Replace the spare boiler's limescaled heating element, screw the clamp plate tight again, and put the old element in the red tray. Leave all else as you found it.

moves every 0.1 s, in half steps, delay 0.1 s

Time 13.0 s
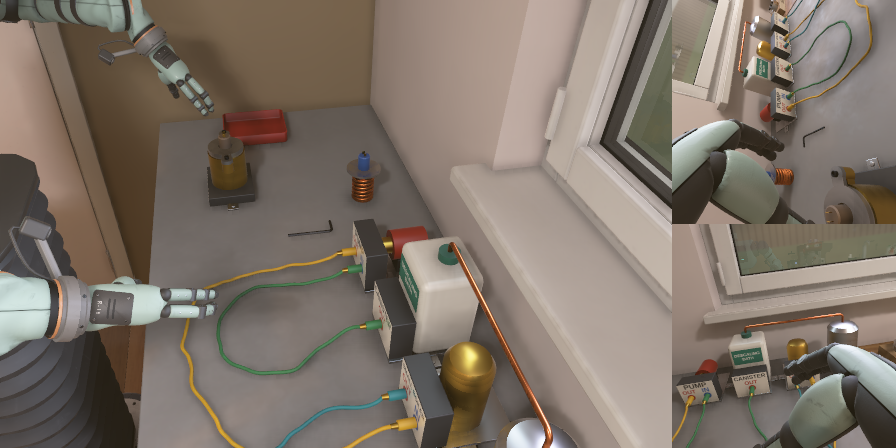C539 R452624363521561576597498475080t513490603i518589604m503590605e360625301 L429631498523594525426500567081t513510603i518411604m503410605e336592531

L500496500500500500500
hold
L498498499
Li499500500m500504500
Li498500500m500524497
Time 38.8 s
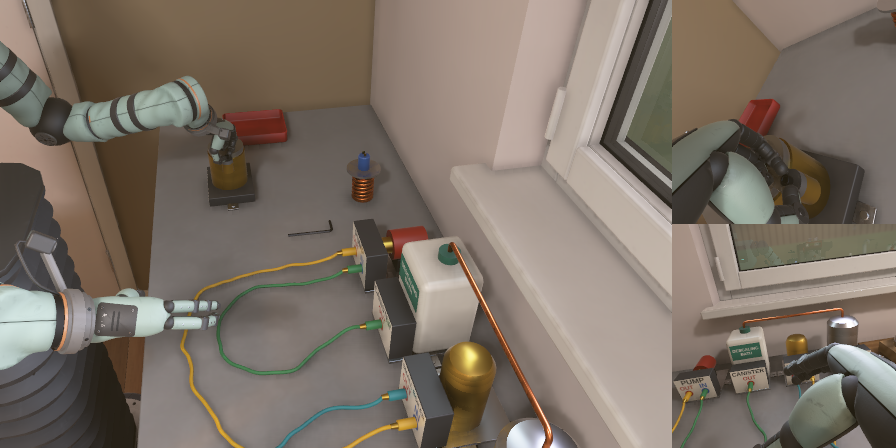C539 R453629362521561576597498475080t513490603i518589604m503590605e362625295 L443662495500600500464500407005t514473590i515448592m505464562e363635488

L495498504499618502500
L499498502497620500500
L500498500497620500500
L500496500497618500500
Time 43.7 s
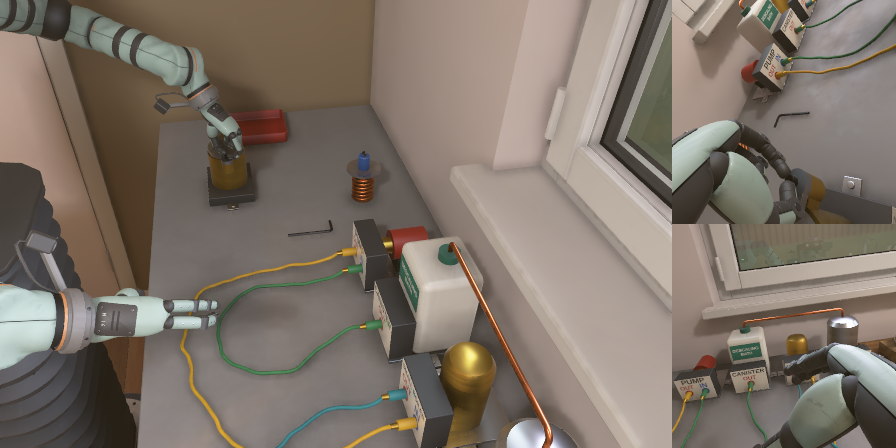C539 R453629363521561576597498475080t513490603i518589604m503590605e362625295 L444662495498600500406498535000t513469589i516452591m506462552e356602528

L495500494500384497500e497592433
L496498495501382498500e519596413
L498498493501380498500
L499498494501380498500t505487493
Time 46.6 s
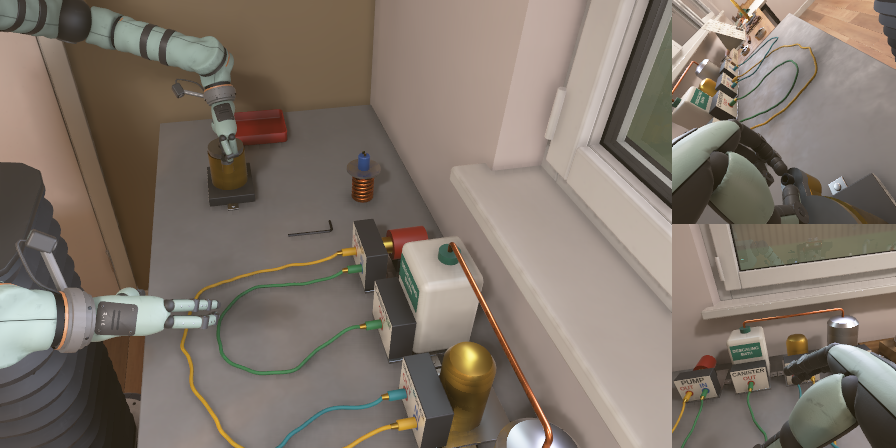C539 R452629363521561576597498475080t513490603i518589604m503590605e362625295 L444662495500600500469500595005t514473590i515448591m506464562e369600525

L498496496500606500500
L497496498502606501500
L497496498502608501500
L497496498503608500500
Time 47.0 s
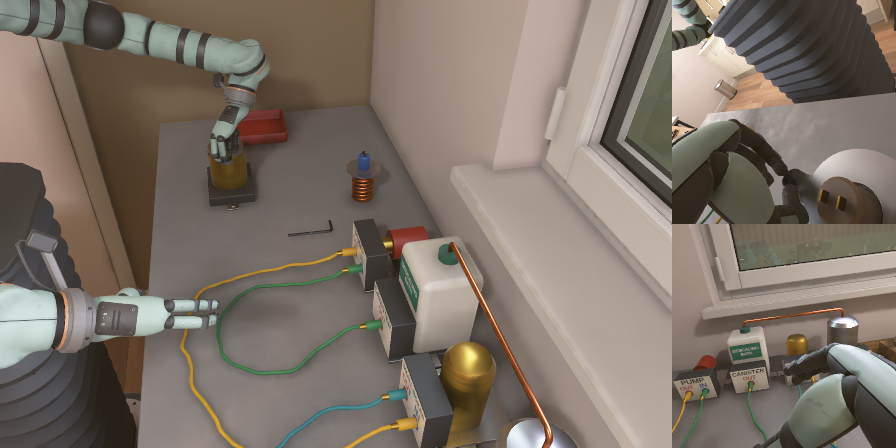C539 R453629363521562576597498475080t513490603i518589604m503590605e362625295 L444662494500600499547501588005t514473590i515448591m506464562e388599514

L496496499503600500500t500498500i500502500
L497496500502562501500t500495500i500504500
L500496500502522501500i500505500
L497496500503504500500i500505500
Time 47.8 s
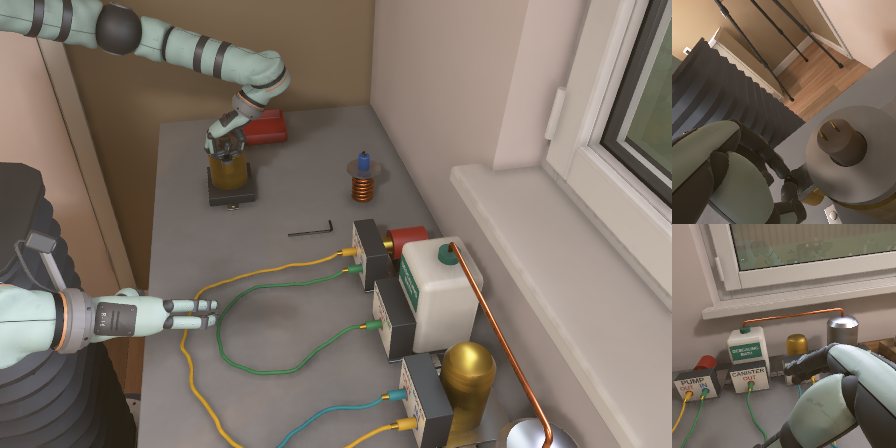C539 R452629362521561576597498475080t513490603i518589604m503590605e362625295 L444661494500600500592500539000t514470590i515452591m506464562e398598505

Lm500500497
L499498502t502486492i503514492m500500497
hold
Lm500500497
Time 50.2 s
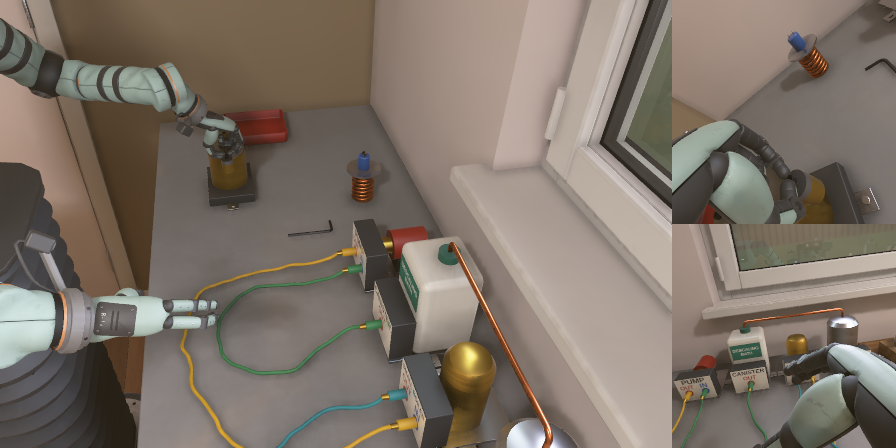C539 R452629362521561576597498475080t513490603i518589604m503590605e362625295 L443661495500600499423499436000t514469589i515452592m506463553e356626508

L498500496502422501500t501495498i501506497m500500499
L498500496502468501500t500501500i500499500m500501500
Li500499500m500501501
L498500499t500503500i500498500
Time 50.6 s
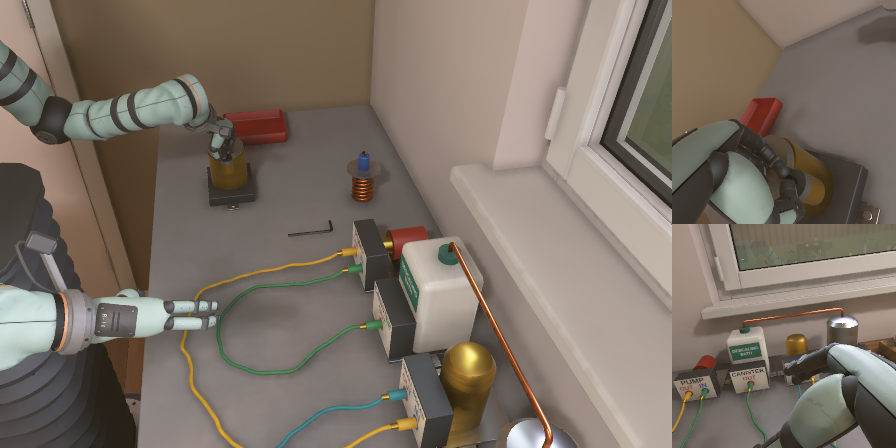C539 R453629362521561576597498475080t513490603i518589604m503590605e362625295 L443661495500600500471500404000t514469589i515451592m506463553e364636486

Lt500503500i500498500
Lt500503500i500498500
Lt500501500
Li500498500m500500502
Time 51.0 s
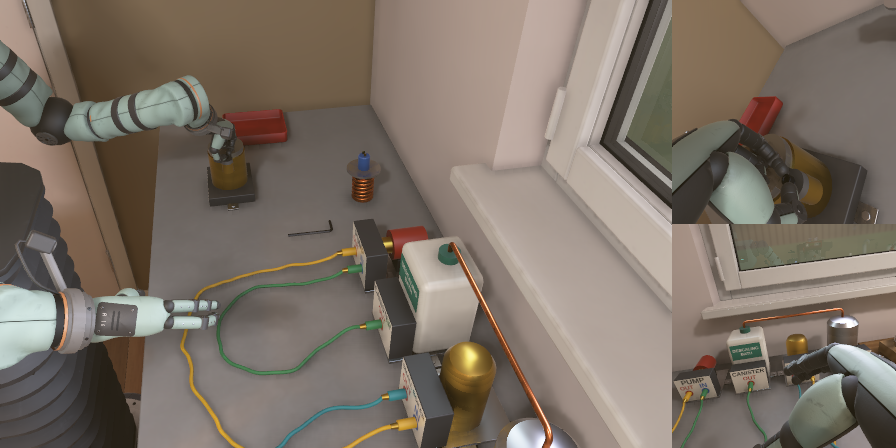C539 R453629362521561576597498475080t513490603i518589604m503590605e362625295 L443662495500600500471500404003t514472589i515449592m506463553e365636486

Lt501501501m500500505
Lm500500505
Lt500501501m500500505
Li500501499m500500504
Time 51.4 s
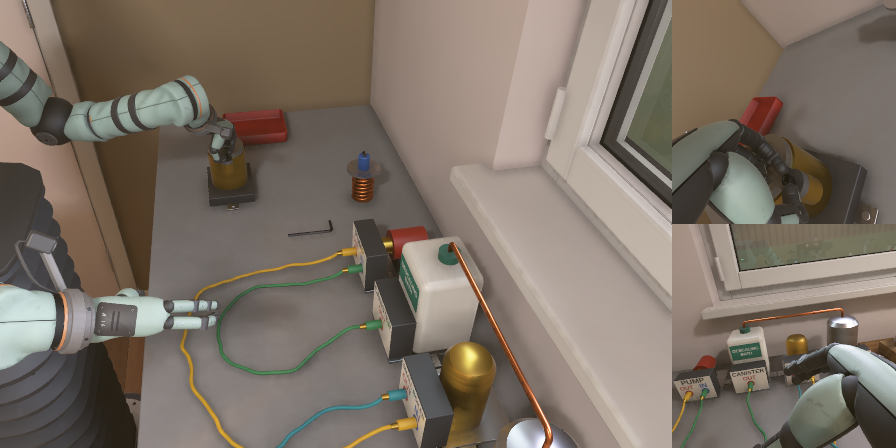C539 R452629362521561576597498475080t513490603i518589604m503590605e362625295 L443661495500600500471500404005t515473590i515447592m506463558e365636486

L499498502500502500500
L500496503500540500500
L500496503500588500500m499500501
L498498503500612500500e447424647
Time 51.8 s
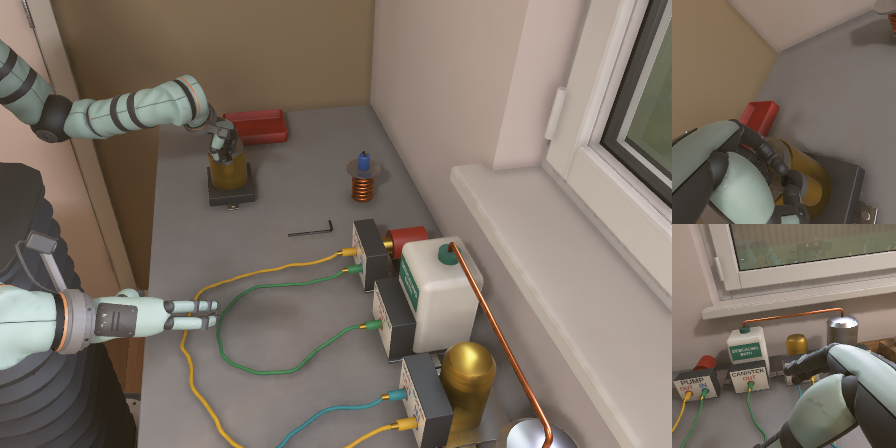C539 R453629362521561576597498475080t513490603i518589604m503590605e362625295 L444661495500600500460500408005t514474591i515448591m506464561e363634491

L498498503497618500500m500500501
L499498502497620500500
L500496500497620500500
L498494499497618500500
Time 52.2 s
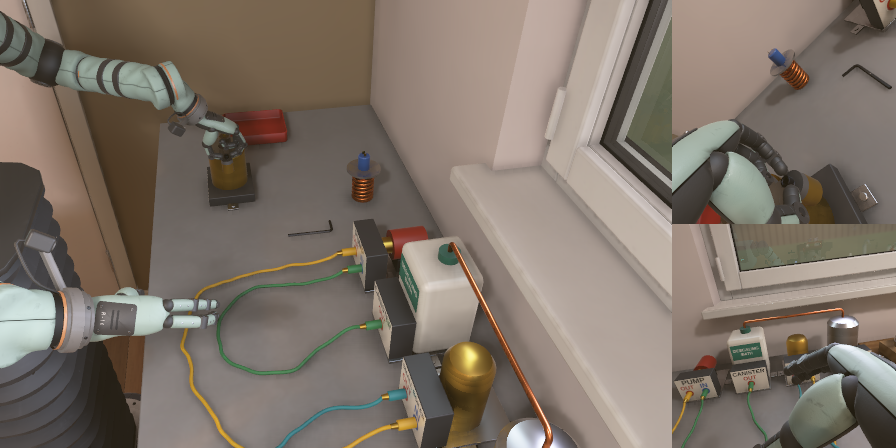C539 R452629363521561576597498475080t513490603i518589604m503590605e362625295 L444662495499600501408499461005t514474591i515448591m505464562e353617518

L499494502497614500500
L502494504496612499500
L505494504497610498500e548486495
L503492500497614498500
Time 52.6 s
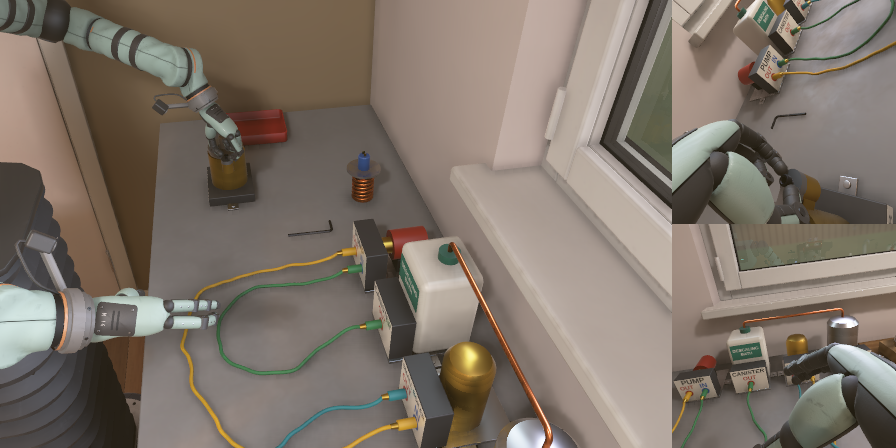C539 R452629363521561576597498475080t513490603i518589604m503590605e362625295 L444662495499600501416498555005t514474591i515448591m505464562e358600528

L501494496497618500500
L501494496499618502500
L501494496500618500500
L498496496500618500500
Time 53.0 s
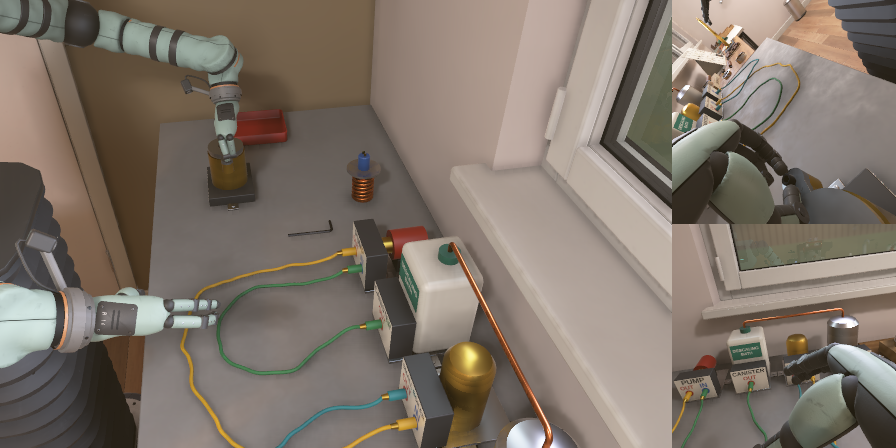C539 R452629363521562576597498475080t513490603i518589604m503590605e362625295 L444662495500600500488500599005t514474591i515448591m505464562e374601522

L497496498502618501500
L497496498502618501500
L497496498503618502500
L497496498504588501500t500495500i500504501
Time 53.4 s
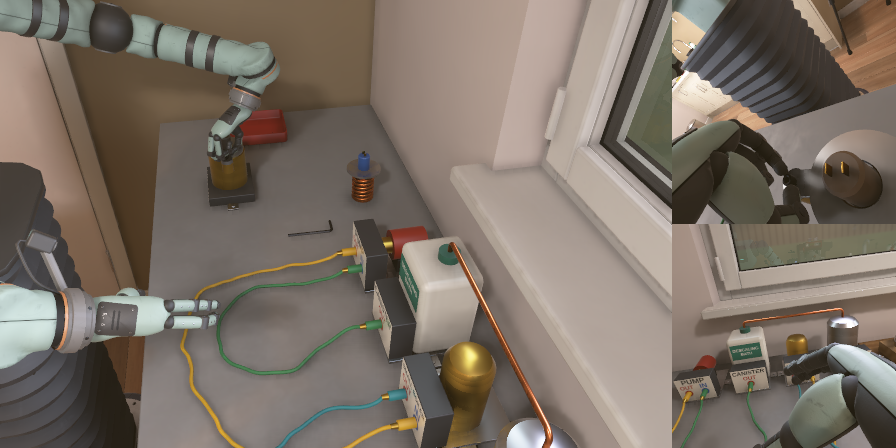C539 R453629363521561576597498475080t513490603i518589604m503590605e362625295 L444662494501600498570501572005t514474591i515448591m505464562e393599510

L497496500503540500500
L496496502502510501500i500505500
Lt500497500i500500499
L499498502t501498498i501504497
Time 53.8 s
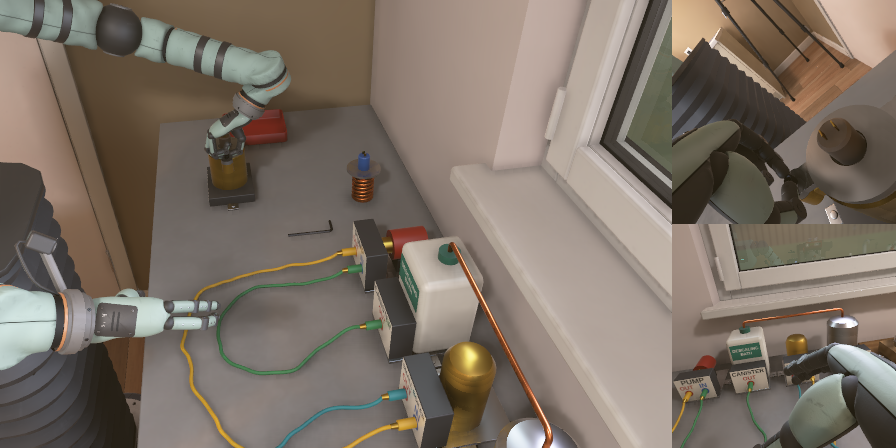C539 R453629362521561576597498475080t513490603i518589604m503590605e362625295 L444661494500600499592500539000t514470591i515451592m506464562e398598505

Lt502493495i502509495m500500498
Lt502488492i503514492m500500497
Lt502488492
Lt502487492i503515491m500500497
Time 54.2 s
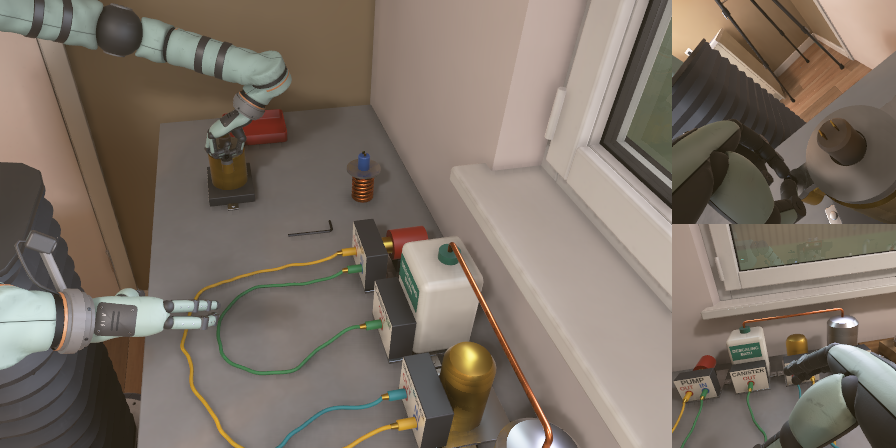C539 R452629362521561576597498475080t513490603i518589604m503590605e362625295 L444661494499600500592501539000t515469590i516452591m506464561e398598505

hold
Lm500500497
Lt501487492
hold
L499498502501470498500m500500497
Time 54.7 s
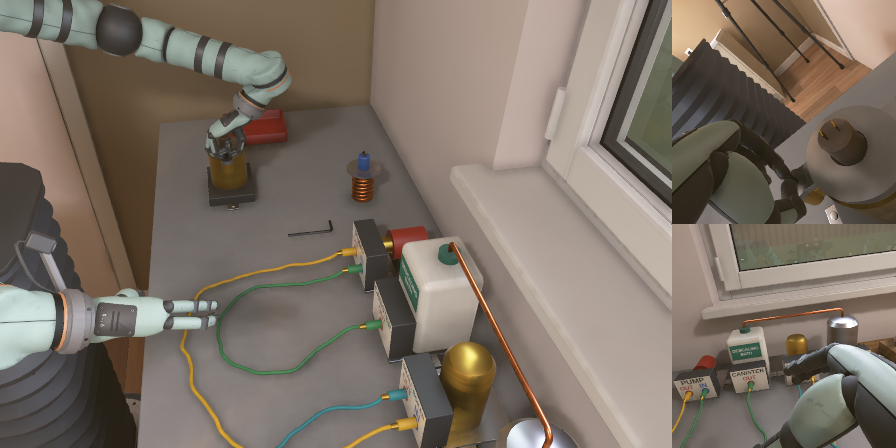C539 R452629362521561576597498475080t513490603i518589604m503590605e362625295 L444661494499600500592501539000t515469590i515452592m506463557e398598505

L499498502501420498500
L500498503500390500500
L499498504500382500500
L498498503500382500500m500499499
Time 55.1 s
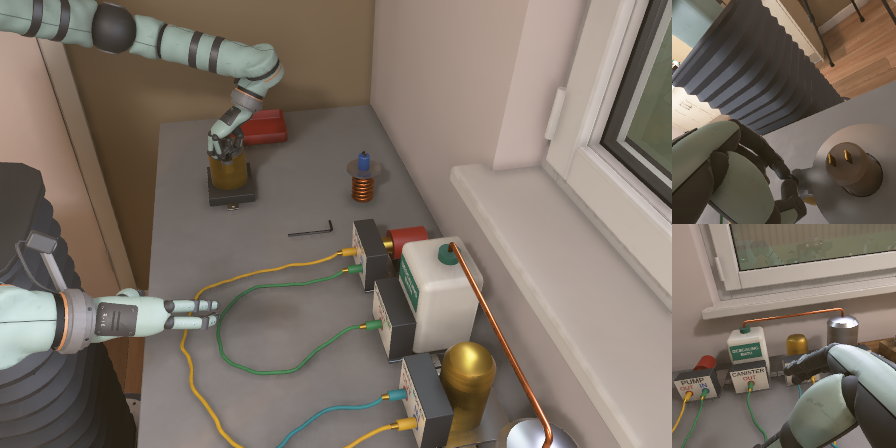C539 R453629363521561576597498475080t513490603i518589604m503590605e362625295 L444661494500600500562500578000t515469590i515452592m506463554e392599511

L498500503500382500500
L498500503500380497500
L495500504501380498500e403494548
L495500504500384500500
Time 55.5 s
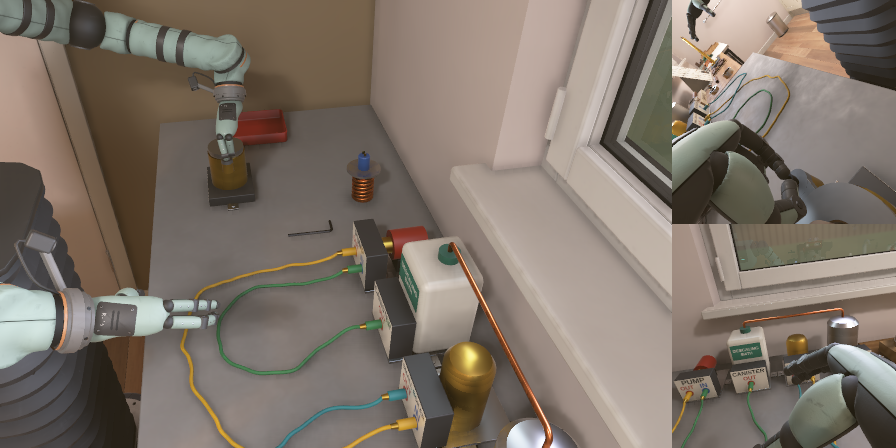C539 R452629363521561576597498475080t513490603i518589604m503590605e362625295 L445661495500600501478499598000t515469590i515452592m506462553e372602523

L496500502498386499500
L494500498500390497500e443506513
L494500495500396497500e449548488
L495500496498394499500e465572467
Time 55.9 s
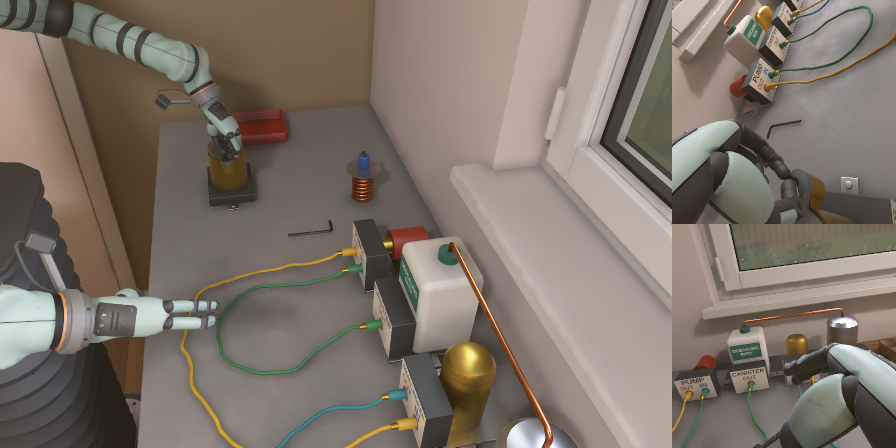C539 R452629362521561576597498475080t513490603i518589604m503590605e362625295 L444661495499600501412499547000t515469590i515452592m506462553e357599529

L495500496500388497500
L496500495501382498500
L498500496501380498500
L498500496501380498500
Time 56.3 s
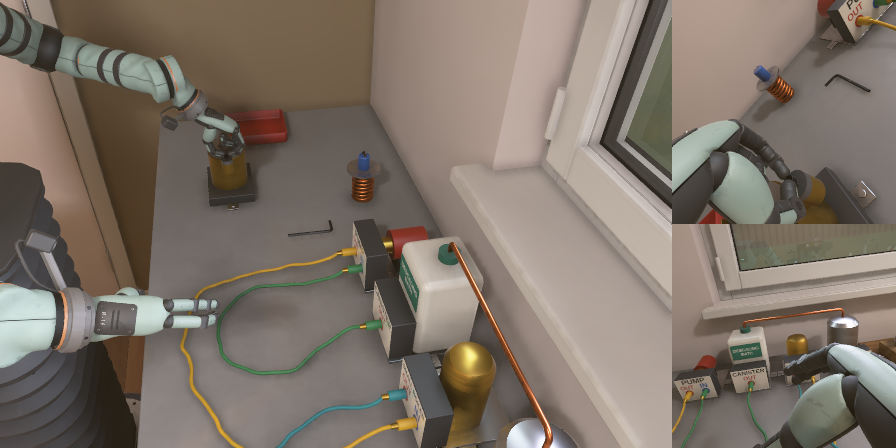C539 R452629363521561576597498475080t513490603i518589604m503590605e362625295 L444661495499600500406499467000t514469590i515452592m506462553e354616519

L500498497501380498500
L499498494503396500500t501491495i502510494
L499500494502440501500t500497499i500502499
L500500497502480501500t500501500i500499500
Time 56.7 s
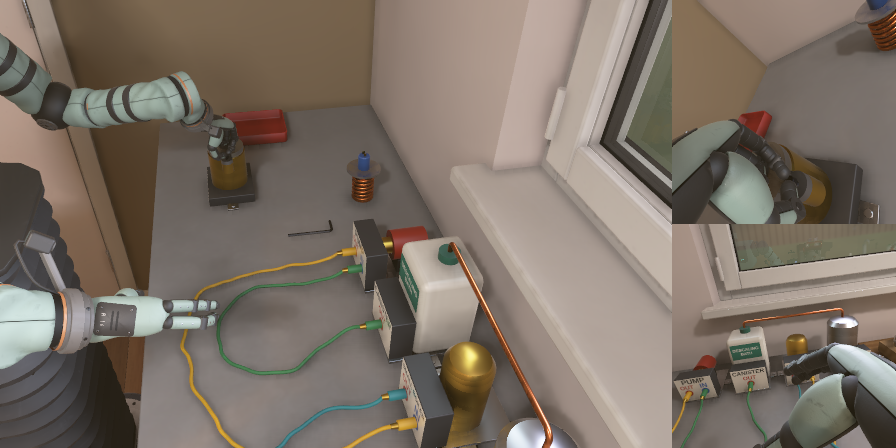C539 R452629362521561576597498475080t513490603i518589604m503590605e362625295 L443661495500600500463500407000t514469590i515453592m506462553e363634492

Lt501502500i500499500
Lt501503500i500498499
L498498499t501503500i500497499
Lt500503500
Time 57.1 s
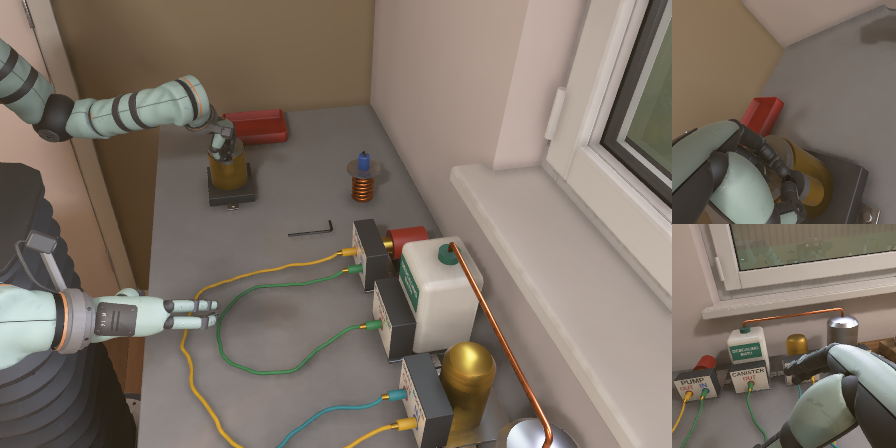C539 R452629362521561576597498475080t513490603i518589604m503590605e362625295 L443661495500600500471500404002t514471590i515451592m506462553e365635488

Lt500501500i500498500m500500501
Lm500501504
Lt500500501m500500505
Lm500500505
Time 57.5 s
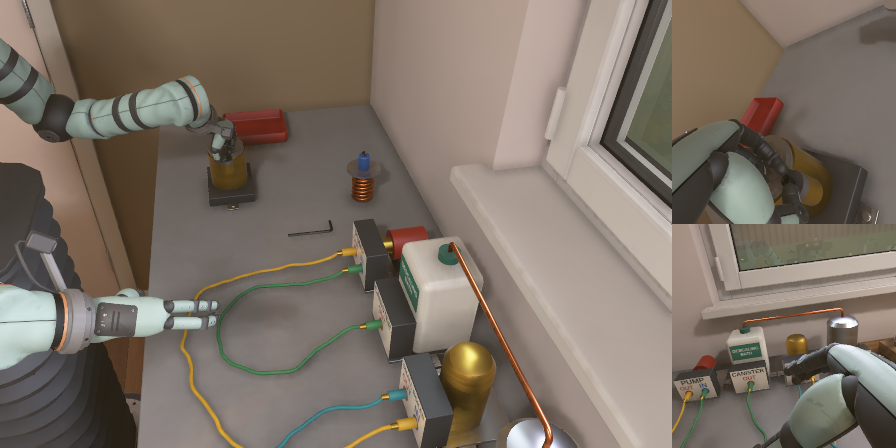C539 R453629362521561576597498475080t513490603i518589604m503590605e362625295 L443661495500600500471500404005t515473590i515448592m506463554e365635488

Lt500501501m500500505
hold
L499496502500514500500m500500503
L499496502498554499500
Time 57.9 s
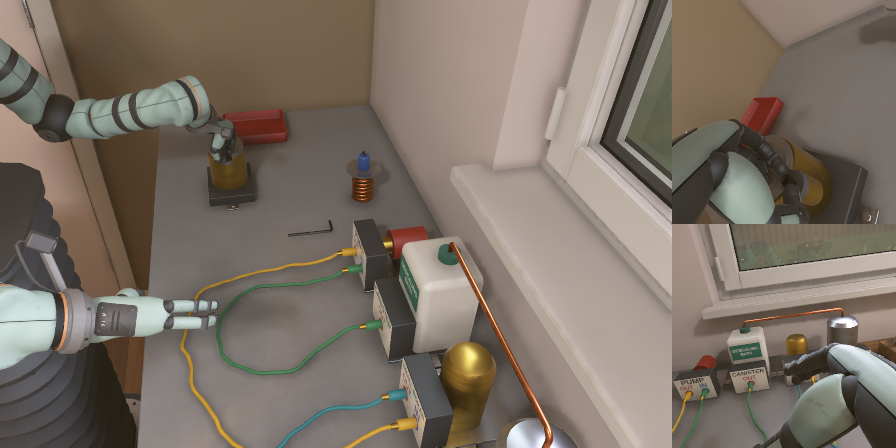C539 R453629362521561576597498475080t513490603i518589604m503590605e362625295 L443661495500600500471500404006t515473591i515448592m506463561e365635488

L499498502498588499500
L498498503497604500500e453422632
L498498503497608500500
L499498502497608500500
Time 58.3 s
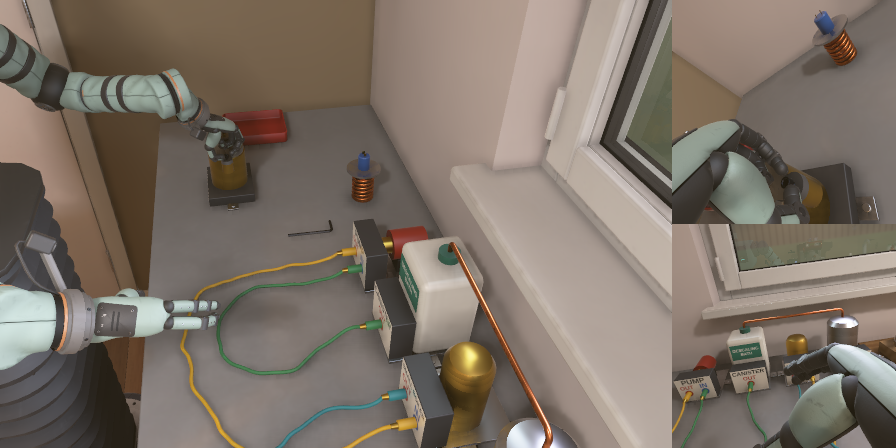C539 R452629362521561576597498475080t513490603i518589604m503590605e362625295 L444661495500600500424500434006t515474591i515448592m506463562e357625509

L498496499497608500500
L498496499497608500500
L500496500498606499500
L502494504498606499500
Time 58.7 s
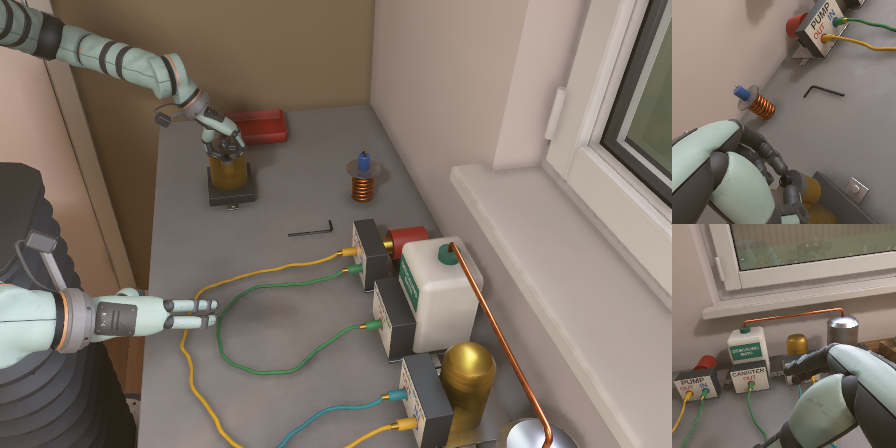C539 R452629363521561576597498475080t513490603i518589604m503590605e362625295 L443662495498600501401498510006t515474591i515448592m506463562e354606526

L504494505497604500500
L504492501497606500500
L502492494496608499500
L501494496496606499500
